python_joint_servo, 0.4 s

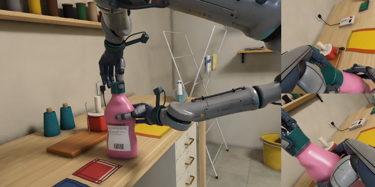R joints 60 -17 93 48 -43 51 -12, 642 308 157, 50 85 -16, 86 -51 0, 60, tips 15 11 123, 21 85 123, 4 85 123, -12 84 119, -28 81 107. L joints 129 55 47 86 -66 -56 38, 649 312 258, -1 0 -100, -100 8 1, 41, tips 17 -17 122, 22 -73 123, 4 -73 123, -12 -65 120, -27 -70 108. Torso joints 790. Camera -103 567 369, 90 -40 -18, -42 -91 -6
right.servo_j([1.040, -0.295, 1.626, 0.835, -0.752, 0.895, -0.210])
right.gripper.move(0.060)
right.move_thumb(0.015, 0.011, 0.123)
right.move_index(0.021, 0.085, 0.123)
right.move_middle(0.004, 0.085, 0.123)
right.move_ring(-0.012, 0.084, 0.119)
right.move_little(-0.028, 0.081, 0.107)
left.servo_j([2.255, 0.957, 0.817, 1.501, -1.153, -0.984, 0.656])
left.gripper.move(0.041)
left.move_thumb(0.017, -0.017, 0.122)
left.move_index(0.022, -0.073, 0.123)
left.move_middle(0.004, -0.073, 0.123)
left.move_ring(-0.012, -0.065, 0.120)
left.move_little(-0.027, -0.070, 0.108)
torso.move(0.790)

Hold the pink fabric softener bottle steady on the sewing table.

right.gripper.move(0.045)
right.move_thumb(0.016, 0.047, 0.112)
right.move_index(0.021, 0.062, 0.121)
right.move_middle(0.004, 0.070, 0.120)
right.move_ring(-0.012, 0.078, 0.119)
left.servo_j([1.954, 0.923, 1.131, 1.119, -0.478, -1.300, -0.468])
left.gripper.move(0.026)
left.move_thumb(0.020, -0.054, 0.108)
left.move_index(0.020, -0.047, 0.116)
left.move_middle(0.005, -0.060, 0.118)
